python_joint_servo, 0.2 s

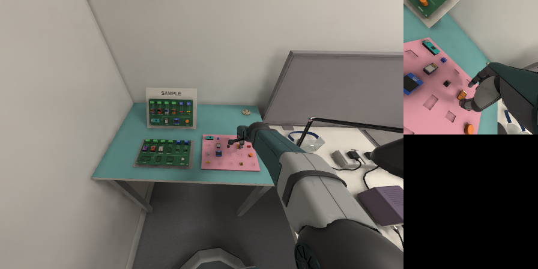R joints -78 35 86 22 -4, 185 653 46, 4 1 -100, 15 99 1, 22, tips 15 21 124, 15 73 126, 7 43 74. Torso joints 477. Base. Head 83 49. Camera -51 250 605, 7 65 -76, 99 -11 0
arm.servo_j([-1.363, 0.604, 1.493, 0.386, -0.069])
arm.gripper.move(0.022)
arm.move_thumb(0.015, 0.021, 0.124)
arm.move_index(0.015, 0.073, 0.126)
arm.move_middle(0.007, 0.043, 0.074)
torso.move(0.477)
base.move(0.000, 0.000, 0.000)
head.move(1.456, 0.861)

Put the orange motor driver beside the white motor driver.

arm.servo_j([-1.360, 0.607, 1.494, 0.380, -0.070])
arm.move_thumb(0.015, 0.021, 0.125)
arm.move_middle(0.007, 0.044, 0.074)
head.move(1.458, 0.862)
